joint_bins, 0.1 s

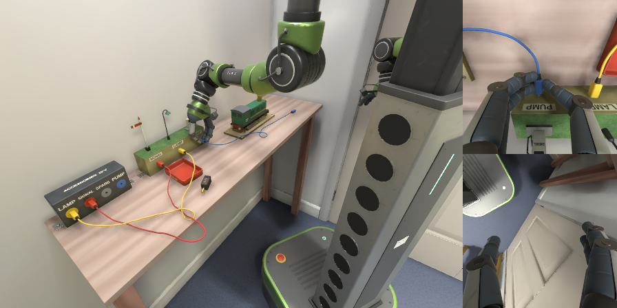R joints 4 -44 123 3 -100 18, 177 -242 84, 28 -17 -94, 89 -32 32, 126, tips 0 -75 146, 12 74 147, -12 74 147. L joints 18 -6 90 -40 -89 -81, 377 387 45, 2 0 -100, -40 92 -1, 6, tips 0 11 145, 12 -12 147, -12 -13 147. Torso joints 816. Base. Camera -360 559 464, 78 -30 -55, -39 -92 -5

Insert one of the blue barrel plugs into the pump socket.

128 128 128 128 128 128 255 128 128 128 128 128 128 128 128 128 128 130 126 128 128 128 0 128 128 128 128 128 128 128 128 128 128 128 128 128
